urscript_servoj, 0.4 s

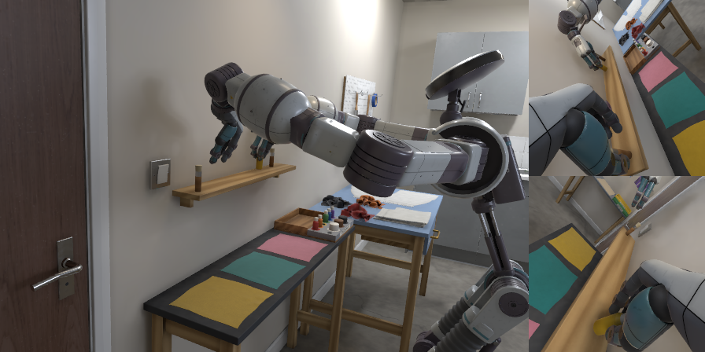R joints 115 29 -80 86 98 -62 -38, 811 37 1199, 31 -2 -95, 5 100 0, 19, tips 21 35 153, 31 74 155, 5 76 155. L joints 117 75 -74 86 118 -79 -75, 706 518 1256, 36 6 -93, -17 99 0, 38, tips 21 -28 154, 30 -87 155, 6 -87 155. Torso joints 487. Base. Camera 51 1520 1437, 44 -88 -19, -89 -46 6
servoj([2.0100, 0.5139, -1.3897, 1.4927, 1.7134, -1.0846, -0.6607]) # right
rq_move(214) # right
set_thumb([0.021, 0.035, 0.153]) # right
set_index([0.031, 0.074, 0.155]) # right
set_middle([0.005, 0.076, 0.155]) # right
servoj([2.0362, 1.3084, -1.2926, 1.4957, 2.0568, -1.3755, -1.3005]) # left
rq_move(173) # left
set_thumb([0.021, -0.028, 0.154]) # left
set_index([0.030, -0.087, 0.155]) # left
set_middle([0.006, -0.087, 0.155]) # left
set_torso([0.487])
set_base([0.000, 0.000, 0.0000])

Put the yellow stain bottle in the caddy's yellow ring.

servoj([2.0506, 0.5631, -1.4016, 1.5984, 1.6980, -1.0835, -0.5521]) # right
rq_move(245) # right
set_thumb([0.023, 0.046, 0.151]) # right
set_index([0.030, 0.066, 0.153]) # right
set_middle([0.006, 0.072, 0.153]) # right
servoj([2.0362, 1.3086, -1.2927, 1.4969, 2.0564, -1.3752, -1.2996]) # left
set_base([0.000, 0.000, 0.0002])
